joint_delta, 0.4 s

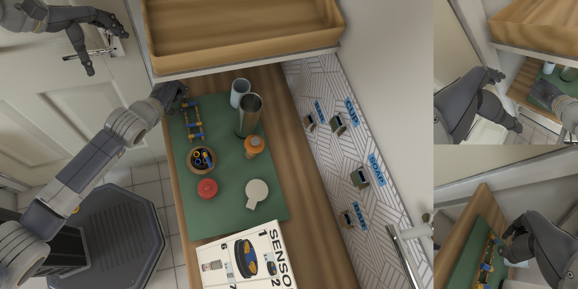R joints -72 19 39 70 -4 -30 -55, 485 148 59, 60 -6 -80, 26 96 13, 6, tips 15 32 124, 16 62 125, 6 44 74, -10 40 66, -21 39 59. L joints 11 -18 1 143 2 -82 37, 354 227 241, 27 -34 -90, -77 -63 1, 96, tips 15 12 123, 21 -106 124, 4 -106 125, -13 -107 122, -28 -104 102. Torso joints 740. Base. Camera 410 -261 786, 15 34 -93, 93 -36 2

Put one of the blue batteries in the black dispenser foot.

R514470592605623380662501t500500500i500500500m500500499r500500500l500500500 L500499500499500502500500 B500500500
